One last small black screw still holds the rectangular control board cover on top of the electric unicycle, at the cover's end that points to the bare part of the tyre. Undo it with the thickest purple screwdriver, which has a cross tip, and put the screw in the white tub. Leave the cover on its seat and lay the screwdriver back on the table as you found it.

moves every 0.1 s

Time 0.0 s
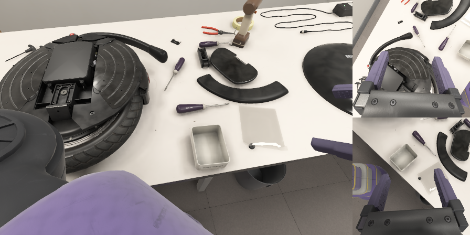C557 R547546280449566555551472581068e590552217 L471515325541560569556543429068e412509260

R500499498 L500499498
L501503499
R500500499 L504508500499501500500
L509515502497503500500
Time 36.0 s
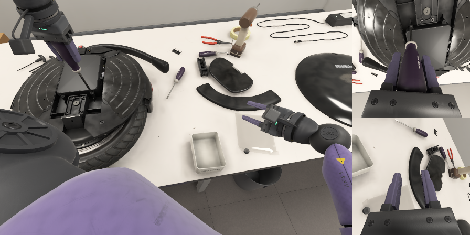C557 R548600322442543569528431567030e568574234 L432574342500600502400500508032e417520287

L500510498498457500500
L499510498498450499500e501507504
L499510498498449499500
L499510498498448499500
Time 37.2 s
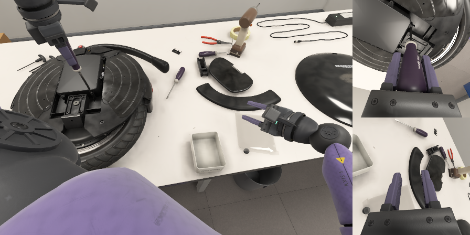C557 R548600322442543569528432567030e568574234 L433573342500600502560501420032e418519287

L499510498498447499500e501506504
L498511498499447499500e500507503
L498511498499447499500e501504503
L499511498498447500500
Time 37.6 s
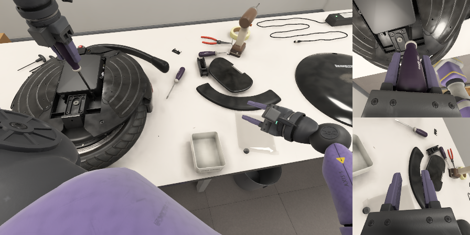C557 R548600322442543569528432567030e568574234 L432573342500600502599500486032e417519287

L499511498498447500500
L498511498498447500500
L498511498498447499500
L498511498498447500500
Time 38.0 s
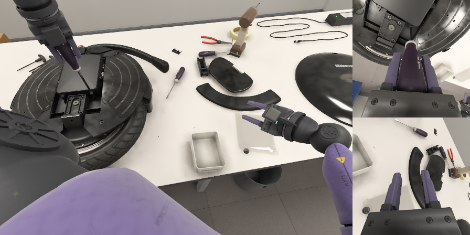C557 R548600322442543569528432567030e568574234 L433573342500600502581499559032e418517287

L498511498498447500500
L498511498498447500500
L498511498498447500500
L498511498498447500500e501505504
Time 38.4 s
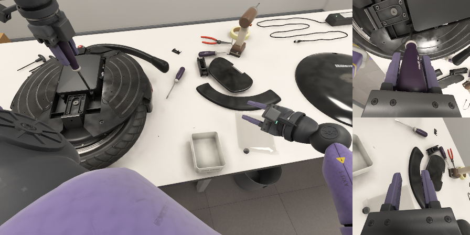C557 R548600322442543569528432567030e568574234 L433573342500600502516498599032e418516287

L498511497498447499500e500507504
L498511497498447499500e501504504
L498511497497447499500
L498511497497447499500
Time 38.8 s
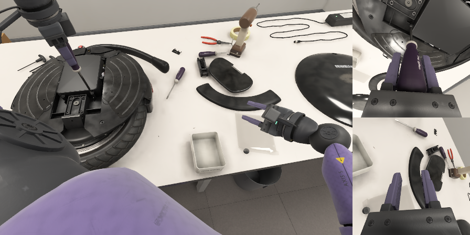C557 R548600322442543569528432567030e568574234 L433574342500600502442498581032e419516287

L498510497497451499500
L499506497498472500500
L499502497498498500500
L499501498498523500500
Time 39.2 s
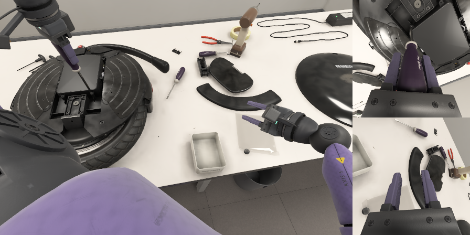C557 R548600322442544569528432567030e568574233 L433573341500600501424500565032e419514286

L499501497499541500500
L500501496500549500500
L500501496500551501500
L500501497499552501500
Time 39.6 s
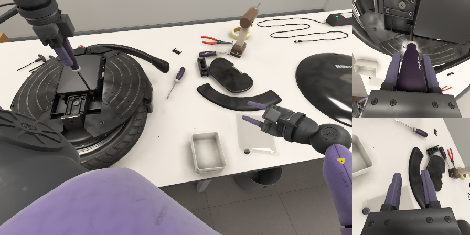C557 R549600321442544569528432567030e568574233 L433573341500600501487499599032e419515286

L500501497499552501500
L500501497499551500500
L500501496499551500500
L500501496500552500500
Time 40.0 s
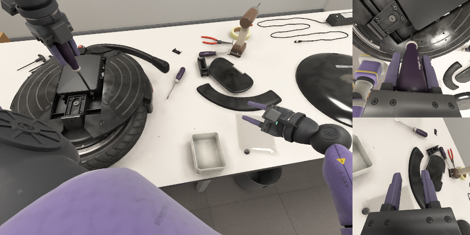C557 R549600321442544569528432567030e568574233 L433573341500600501561499580032e419517286

L500501496499552500500
L500501497499552500500
L500501497499551500500
L500501497499551500500e500510504
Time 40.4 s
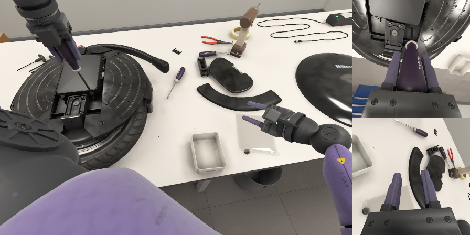C557 R549600321442544569528432567030e568574233 L433573341500600501597500523032e418517286

L500501497500551500500
L500501497500552500500
L500501497499552500500
L501501498499551500500
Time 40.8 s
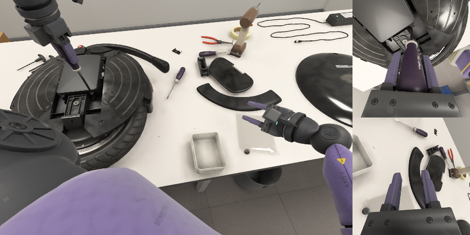C557 R549600321442544569528432567030e569574233 L433573341500600501580501440032e418519286

L501501497499551500500
L501501497499552499500
L500501497499552499500
L501501497499552500500
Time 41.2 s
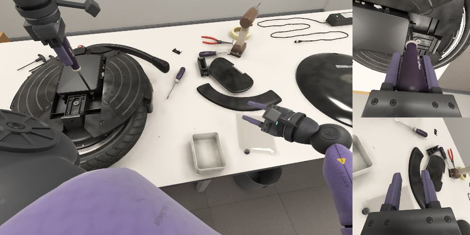C557 R549600321442543569528432567030e569574233 L433573341500600501515501401032e418519286

L501501496499551500500
L501501496498551500500
L500501497498552500500
L500501497498552500500
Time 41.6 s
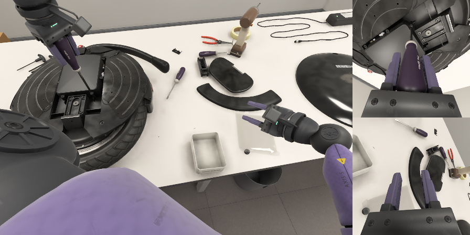C557 R549600321442544569528432567030e569574233 L433573341500600501441501420032e418519286

L500501496498551500500
L500501496499551500500
L500501496499552500500
L500501497499552501500
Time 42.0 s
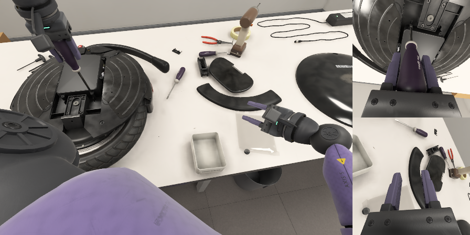C557 R549600321442544569528432567030e569574233 L433573341500600501401501485032e418519286

L500501497498548501500
L500501497498530500500
L500501496499510500500
L500501496
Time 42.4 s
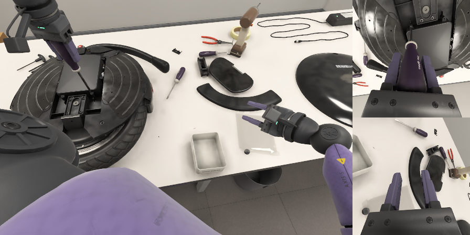C557 R549600321442544569528432567030e569574233 L433573341500600501402500520032e418520286

hold
L500502497
L500506497499496500500
L500509497499489500500
